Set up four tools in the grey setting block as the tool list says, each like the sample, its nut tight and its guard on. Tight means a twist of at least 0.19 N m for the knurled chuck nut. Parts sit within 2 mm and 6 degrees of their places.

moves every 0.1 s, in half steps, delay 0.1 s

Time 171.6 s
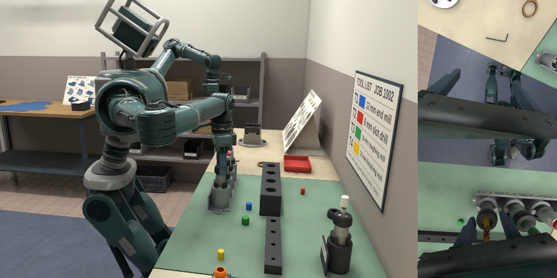C516 R511597499500600499490501599050e471543436 L508572623500600500502500400110e460504679

R500500500500394500500
R500500500500428500500e500494500 Le499500498
R500500500500472500500
hold
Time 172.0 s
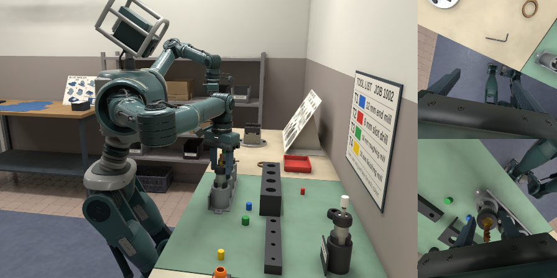C516 R511597499499600499426500568050e471543436 L508572623500600500502500400110e460503679

R500500500500500500460
R500500500500500500460
R500500500500500500460
R500500500500500500460
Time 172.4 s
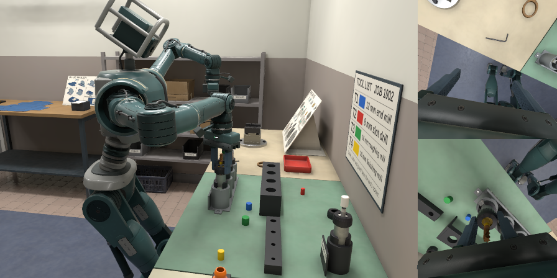C516 R511597499499600500426500567041e471543436 L508572623500600500502500400110e459503679

R500500500500504500500
R500500500500538500500
R500500500500580500500
R500500500500604500500
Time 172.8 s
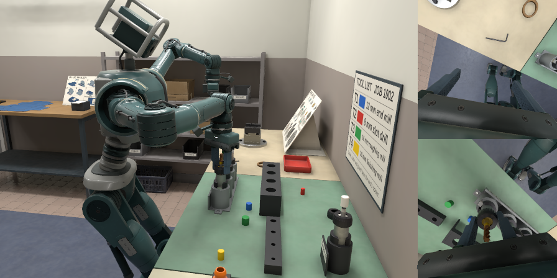C516 R511597499499600500441500581041e471543436 L508572623500600500502500400110e460503679

R500500500500610500500
R500500500500610500500e502496503
R500500500500610500500
R500500500500610500500
